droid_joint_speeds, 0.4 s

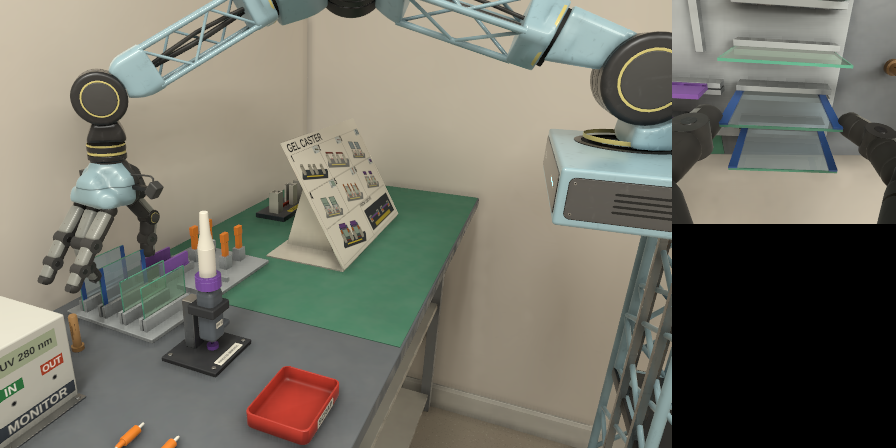R joints -1 68 39 66 -43 59 -42, 861 295 99, 0 0 -100, 9 100 0, 95, tips 0 -63 176, 30 118 162, 0 56 178, -30 118 163. Torso joints 648. Base. Camera 245 932 468, 30 -89 -34, -94 -33 3

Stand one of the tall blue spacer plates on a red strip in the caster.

[0.02, -0.12, 0.03, 0.02, 0.06, 0.09, -0.02, 0.47, 0.000, 0.004, 0.000, 0.000, -0.024, 0.016, 0.000, -0.003, 0.000, 0.000, -0.025, 0.016, 0.000, 0.000, 0.000, 0.000]
